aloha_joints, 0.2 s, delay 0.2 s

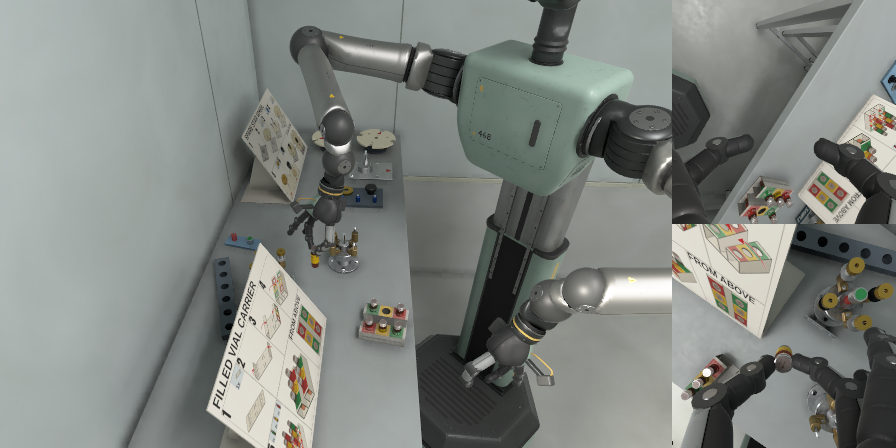R joints 107 49 -119 124 -66 -18 -104, 503 -237 1059, 32 -2 -95, -7 -100 0, 12, tips 0 -16 144, 23 82 144, 0 14 146, -23 79 145. L joints 73 70 -101 130 -44 -35 -59, 453 236 983, 43 -18 -88, 87 -18 46, 54, tips 0 37 133, 23 -102 129, 0 -35 134, -23 -103 129. Torso joints 879. Base. Camera 1001 470 1808, -49 -61 -62, -77 63 -1
[1.280, 1.217, -1.771, 2.278, -0.776, -0.615, -1.028, 0.43, 0.000, 0.037, 0.133, 0.023, -0.102, 0.129, 0.000, -0.035, 0.134, -0.023, -0.103, 0.129, 1.872, 0.857, -2.083, 2.171, -1.150, -0.313, -1.817, 0.10, 0.000, -0.016, 0.144, 0.023, 0.082, 0.144, 0.000, 0.014, 0.146, -0.023, 0.079, 0.145, 0.879, 0.000, 0.000, 0.000]

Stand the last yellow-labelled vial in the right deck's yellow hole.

[1.280, 1.219, -1.771, 2.279, -0.774, -0.616, -1.030, 0.43, 0.000, 0.037, 0.133, 0.023, -0.102, 0.129, 0.000, -0.035, 0.134, -0.023, -0.102, 0.129, 1.768, 0.467, -2.078, 2.216, -1.236, -0.409, -1.240, 0.00, 0.000, -0.005, 0.140, 0.023, 0.082, 0.144, 0.000, -0.003, 0.138, -0.023, 0.079, 0.144, 0.879, 0.000, 0.000, 0.000]
